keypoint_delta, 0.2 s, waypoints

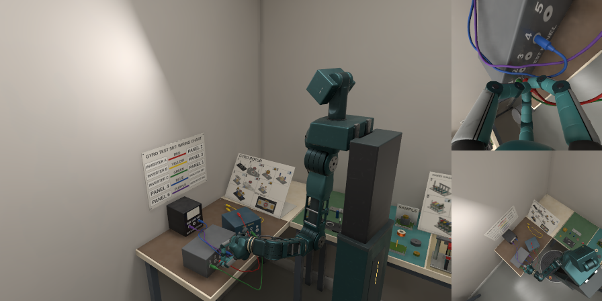R -46 791 955, -66 71 25, 52 67 -52, 0, tips 0 0 143, 9 5 149, -11 6 150. Base. Camera 867, -1 31 95, 100 4 0

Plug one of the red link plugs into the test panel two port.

R501511504485482514514520484t500514491i467481470m534481470 B500500500
